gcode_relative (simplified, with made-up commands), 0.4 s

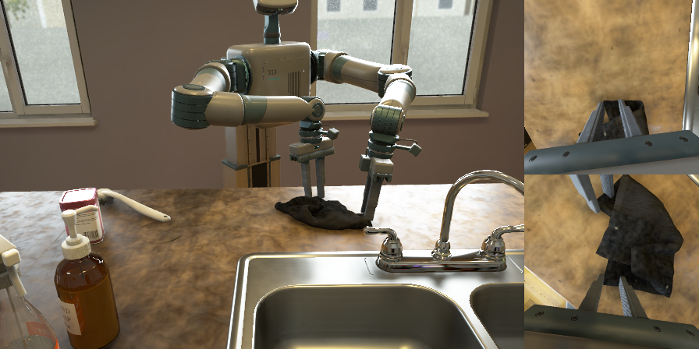R 505 -177 1024, 12 0 -99, -5 -100 0, 35. L 678 -139 1024, -8 -10 -99, 80 -60 0, 33. Camera 1354 -935 1541, -77 52 -37, 57 82 -3

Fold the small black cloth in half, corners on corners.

T1 G91 G1 X0.2 Y0.0 Z-0.2 A0.0 B0.0 C0.0 S23.6
T2 G91 G1 X0.8 Y0.2 Z0.0 A0.0 B-0.4 C0.0 S19.8
